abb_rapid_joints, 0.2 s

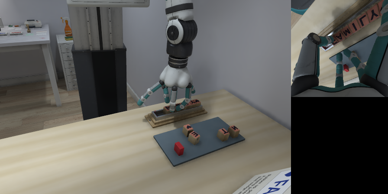R joints -28 56 106 0 17 17, 487 224 73, 2 1 -100, 98 17 2, 35, tips 0 -37 147, 111 -36 130, 11 16 147, -12 16 148, -111 -36 130. Torso joints 868. Camera 995 -22 441, -82 23 -52, 25 97 4
MoveAbsJ [-27.5,56.3,105.9,0.3,16.5,17.4], vmax, fine, tool0;
g_MoveTo 34.6;
Set_thumb [0.0,-36.6,147.4];
Set_index [111.2,-36.0,129.5];
Set_middle [11.0,16.3,147.4];
Set_ring [-11.7,15.8,147.6];
Set_little [-111.2,-36.0,129.5];
Set_torso [867.8];

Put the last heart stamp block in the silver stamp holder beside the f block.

MoveAbsJ [-26.7,59.2,96.6,-0.4,23.9,17.6], vmax, fine, tool0;
g_MoveTo 34.7;
Set_thumb [0.0,-34.9,146.6];
Set_index [111.6,-35.9,129.5];
Set_middle [11.9,16.2,146.7];
Set_ring [-11.9,16.4,146.4];
Set_little [-111.6,-35.9,129.5];
